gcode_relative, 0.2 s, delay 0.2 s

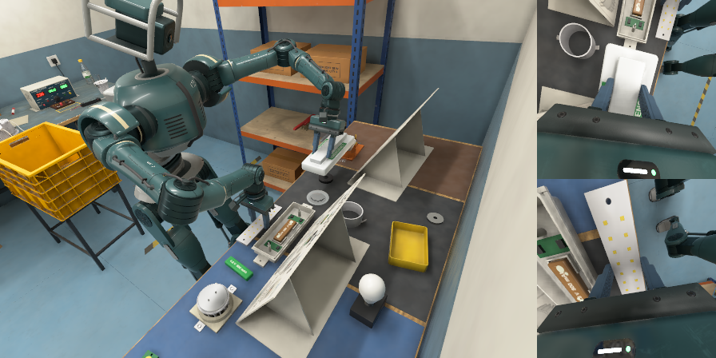R 350 -29 15, 0 1 -100, -99 17 0, 47. L 491 214 178, -6 -35 -94, -99 16 0, 43. Base. Camera 772 -632 754, -41 68 -61, 89 45 -10

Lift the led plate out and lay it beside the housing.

T1 G91 G1 X0.0 Y0.0 Z0.0 A0.0 B0.0 C0.0 S60.1
T2 G91 G1 X0.0 Y0.0 Z0.0 A0.0 B0.0 C0.0 S33.5
